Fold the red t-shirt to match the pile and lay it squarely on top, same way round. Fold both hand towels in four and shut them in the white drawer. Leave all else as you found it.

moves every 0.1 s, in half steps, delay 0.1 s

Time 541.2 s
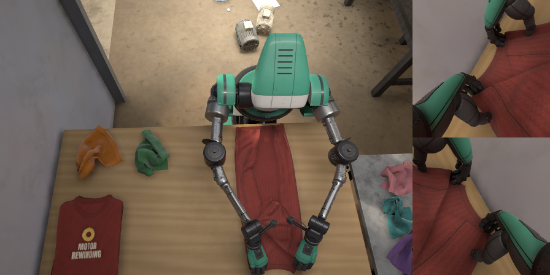C566 R550842256488599494544500410056t515512624i521582625m504583625r487583621l472586609e507793356 L599840260513599494540500592057t515489624i521417625m504417625r487417622l472414609e644795358

Rt500500501r500498500l501498500 Lt501498500i500502500m500502500r500502500l500502500
R498508500t500506500i500497500m500498500r500494500l501493500 L502510500t501492500i500504500r500506500l500506500
Rt501513499i499493500m501496499 Lt501483499i500509500m500504500l500506500
R498510500t502524496i499487499m501493499r500496500 L504510502t502472495i500515499m500507499r500504500
R498510500t503532492i499483497m500490498r500496500l500497500 Lt503468491i500518497m500510498r500504500l500504500
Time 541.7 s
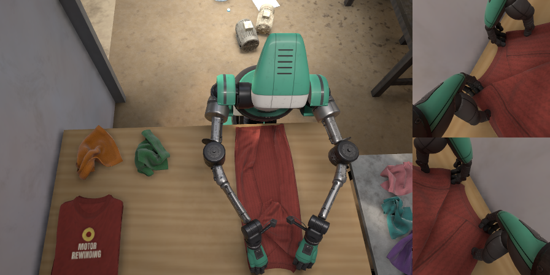C566 R550842257488599494544500410040t515522623i521576625m504578625r487577621l473579609e507793356 L599840260513599494540500592036t515475623i521425625m504422625r488423622l472421610e644795358

Ri500486497m500490498r500494500l500495500 L504510502t502479493i500515497m500510498r500507500l500507500
R496508502t501511497m500493499r500493500l500494500 L504510502t501494498i500509498m500507499r500508500l500508500
R494506504t500497502i500498501m500498501r500497500l500497500 L506508504t499506503i500502500m500502500r500504500l500504500
R494506504t499486505i500503502m500501502 L506508504t499515506i500497502m500498502r500500499l500499500
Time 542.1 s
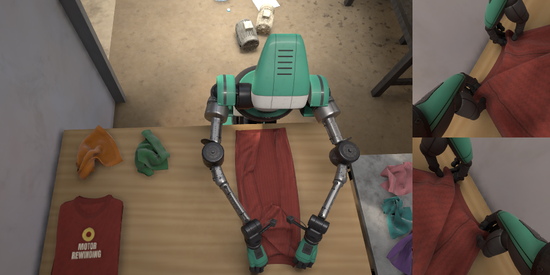C566 R550842257488599493545499411010t517542619i521566623m504569624r487571622l473573609e505793356 L599840261512599494540501592010t517458619i521435623m504432623r488430622l472429610e645795359

R494508502t498480506i500506502m500503502r500501500l500501500 L506510504t498519506i500494502m500496502r500497500l500497500
R494510502i500503501m500500501r500499500l500499500 L506510502i500496502m500499502r500499500l500500499
R494512502t499487503i500502501 L506512502t499511502r500501500l500501500
R494514502t500493502i500498500m500497500r500497500l500498500 L506514502t500504501i500500501m500502500r500503500l500502500
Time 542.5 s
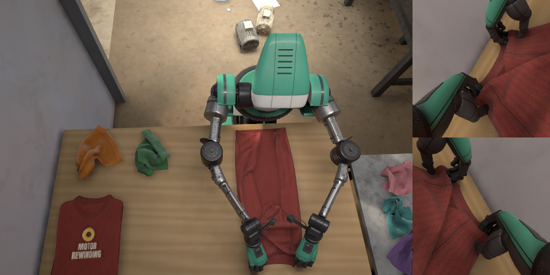C566 R549842258488599493545499411027t515529623i521571626m504570625r487571622l473573609e504793356 L599840262512599494540501592029t514474624i521431625m504429626r488429622l472428609e646795359

R494514502t500501500m500499499r500494500l500494500 L506514502t501497500i500501500r500506500l500506500
R494514502t501510498i500492498m500497499 L506514502t502487498i500506499m500503499
R494512502t503520494i499487497m500494498 L506514502t503477493i500512497m500506498r500504500
Rt504526489i499484495m500492497 L506512502t504471488i499518495m500509497l500502500
